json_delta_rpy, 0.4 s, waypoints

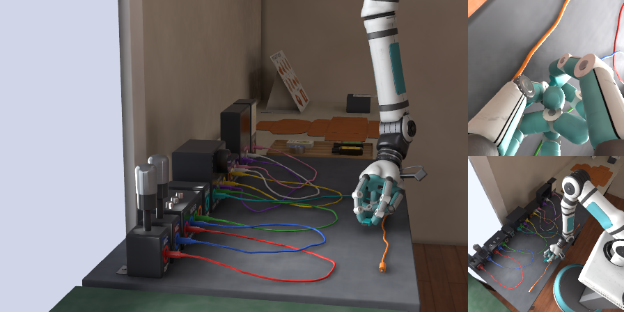R 402 112 19, 22 64 -73, 97 -9 21, 19, tips 0 13 127, 20 -8 146, 12 19 146, 14 -9 106, 22 8 82. Base. Camera 407 1730 519, 18 -96 -21, -98 -19 0

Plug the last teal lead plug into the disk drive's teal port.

{"arm": {"position": {"x": 14.4, "y": 28.1, "z": 11.4}, "rotation": {"roll": -0.3, "pitch": 0.1, "yaw": -16.8}, "grip": 0.17, "thumb": {"thumb_x": 0.0, "thumb_y": 15.4, "thumb_z": -24.1}, "index": {"index_x": -7.9, "index_y": 18.7, "index_z": -7.8}, "middle": {"middle_x": 3.0, "middle_y": -19.6, "middle_z": -8.0}, "ring": {"ring_x": -2.4, "ring_y": -7.8, "ring_z": -12.3}, "little": {"little_x": -1.3, "little_y": -1.7, "little_z": 11.3}}, "base": {"forward": 0.1, "left": 0.0, "turn_left": 0.0}}
